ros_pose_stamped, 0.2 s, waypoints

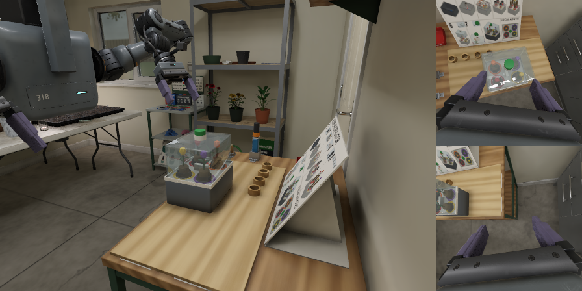R 383 -334 286, 44 21 -87, 16 -98 -15, 94. L 445 141 333, 56 -22 -80, -37 -93 0, 94. Base. Camera 850 -554 436, -36 88 -32, 93 38 0
right_pose: {position: {x: 0.3825, y: -0.3340, z: 0.2863}, orientation: {x: -0.965, y: -0.061, z: -0.235, w: 0.093}}
right_gripper: {position: 0.0940}
left_pose: {position: {x: 0.4448, y: 0.1406, z: 0.3327}, orientation: {x: 0.931, y: -0.178, z: 0.314, w: 0.059}}
left_gripper: {position: 0.0936}
base: {forward: 0.0000, left: 0.0000, turn_left: 0.000}

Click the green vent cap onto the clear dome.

right_pose: {position: {x: 0.3825, y: -0.3342, z: 0.2862}, orientation: {x: -0.966, y: -0.061, z: -0.235, w: 0.093}}
left_pose: {position: {x: 0.4431, y: 0.1414, z: 0.3336}, orientation: {x: 0.932, y: -0.181, z: 0.308, w: 0.059}}
left_gripper: {position: 0.0934}
base: {forward: 0.0002, left: 0.0005, turn_left: 0.000}
